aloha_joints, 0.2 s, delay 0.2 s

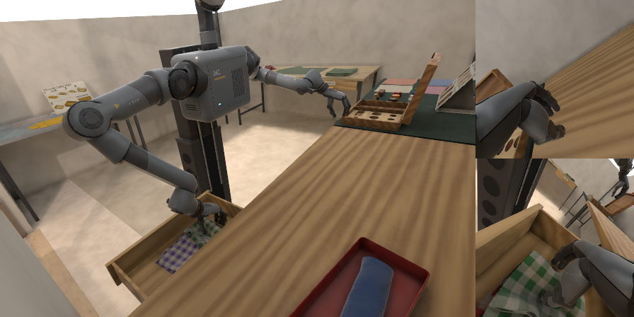R joints -1 89 -70 127 92 -13 -78, 176 -272 717, 0 0 -100, 7 100 0, 57, tips 17 10 123, 27 83 125, 6 83 124, -16 83 121. L joints -48 59 21 132 32 -39 38, 411 472 963, 21 3 -98, -96 -19 -21, 28, tips 17 -25 124, 26 -69 125, 6 -69 125, -15 -69 121. Torso joints 706. Base. Camera 749 -716 1379, -58 66 -47, 78 61 -11
[-0.838, 1.025, 0.366, 2.304, 0.560, -0.680, 0.672, 0.29, 0.017, -0.025, 0.124, 0.026, -0.069, 0.125, 0.006, -0.069, 0.125, -0.015, -0.069, 0.121, -0.009, 1.562, -1.226, 2.216, 1.612, -0.224, -1.355, 0.59, 0.017, 0.010, 0.123, 0.027, 0.083, 0.125, 0.006, 0.083, 0.124, -0.016, 0.083, 0.121, 0.706, 0.000, 0.000, 0.000]

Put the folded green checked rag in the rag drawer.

[-0.837, 1.025, 0.365, 2.304, 0.560, -0.680, 0.672, 0.29, 0.017, -0.025, 0.124, 0.025, -0.069, 0.125, 0.006, -0.069, 0.125, -0.015, -0.070, 0.121, -0.013, 1.651, -1.206, 2.302, 1.635, -0.217, -1.345, 0.59, 0.017, 0.010, 0.123, 0.027, 0.083, 0.125, 0.006, 0.083, 0.124, -0.016, 0.082, 0.121, 0.706, 0.000, 0.000, 0.000]
